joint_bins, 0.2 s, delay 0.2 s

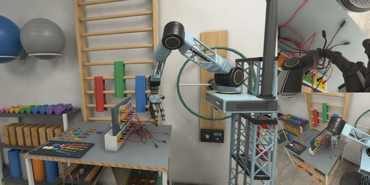R joints -34 58 -64 126 -102 -53 -23, 566 -142 1003, 5 2 -100, -52 85 0, 0, tips 0 -11 176, 30 95 176, 0 7 179, -30 94 176. Torso joints 665. Camera 542 1211 1394, 10 -98 -15, -99 -10 -4

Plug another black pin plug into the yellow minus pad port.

139 137 134 131 139 122 141 0 128 128 128 128 128 128 128 128 128 128 128 128 128
